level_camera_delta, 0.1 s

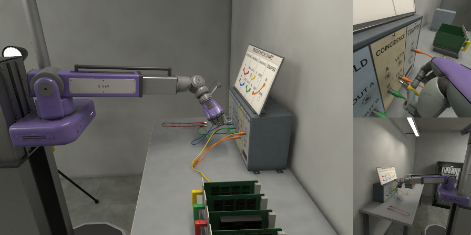R 199 467 1044, 50 87 5, 10 0 -100, 0, tips 19 38 104, 19 56 103, 7 32 69, -8 29 65, -17 31 56. Base. Camera 589, -2 37 93, 100 5 0

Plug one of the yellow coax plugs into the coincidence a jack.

R510508500500500500501t502523479i505480482m500500500r500500499l501500501 B500500500
